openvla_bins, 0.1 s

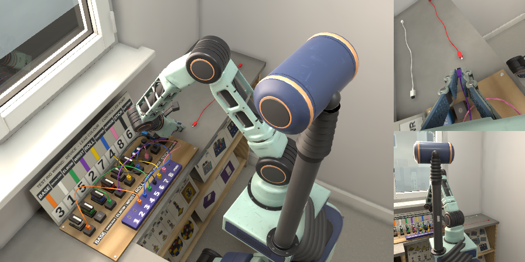R -65 -17 1542, 39 8 92, 73 58 -36, 11. Base. Camera 1187, 0 -67 -74

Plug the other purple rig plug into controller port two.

127 122 116 137 130 151 0 128 128 128
